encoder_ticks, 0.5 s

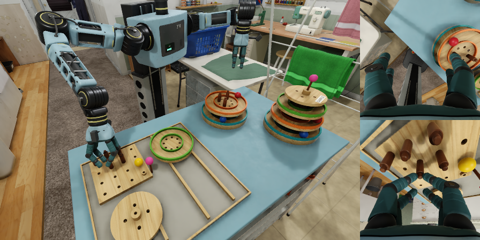R joints 54 123 -84 117 74 -43 -34, 289 -610 80, 27 -30 -91, 75 66 0, 9, tips 19 -12 131, 19 13 131, -19 14 131, -19 -14 131. L joints 95 43 -79 110 -82 102 2, 425 136 223, 0 0 -100, 41 -91 0, 112, tips 19 66 131, 19 -66 131, -19 -66 131, -19 66 131. Torso joints 668. Base. Camera 728 -740 555, -48 61 -63, 80 60 -3
2657,3450,1096,3377,2893,1556,1660,9,19,-12,131,19,13,131,-19,14,131,-19,-14,131,3124,2536,1146,3303,1114,3206,2076,112,19,66,131,19,-66,131,-19,-66,131,-19,66,131,668,0,0,2048

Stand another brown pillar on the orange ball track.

2667,3484,1138,3394,2944,1524,1616,0,19,2,125,19,-7,122,-19,-6,122,-19,6,122,3123,2537,1146,3303,1114,3206,2076,112,19,66,131,19,-66,131,-19,-66,131,-19,66,131,668,0,0,2048
